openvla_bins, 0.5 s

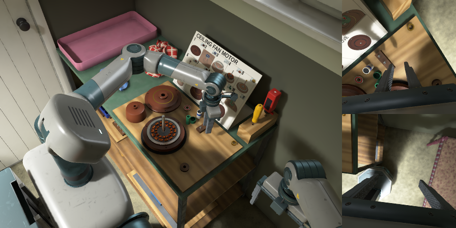R 298 305 829, 0 64 77, 62 60 -51, 128. L 160 58 1251, -1 65 76, 15 75 -64, 34. Base. Camera 1075, 0 -64 -76

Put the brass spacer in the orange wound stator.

128 128 128 128 128 128 255 201 161 127 128 128 128 67 128 128 128
